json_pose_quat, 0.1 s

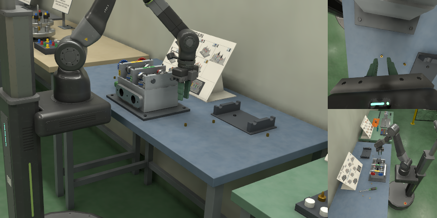R 407 -273 118, -1 1 -100, 98 22 0, 26. Base. Camera -646 -1530 695, 57 74 -36, 81 -59 5
{"arm": {"position": [0.407, -0.273, 0.118], "rotation": [0.004, -0.625, -0.780, 0.000], "gripper": 0.026}, "base": [0.000, 0.000, 0.000]}

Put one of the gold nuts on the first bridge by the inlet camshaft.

{"arm": {"position": [0.407, -0.296, 0.083], "rotation": [0.000, -0.511, -0.860, -0.001]}}
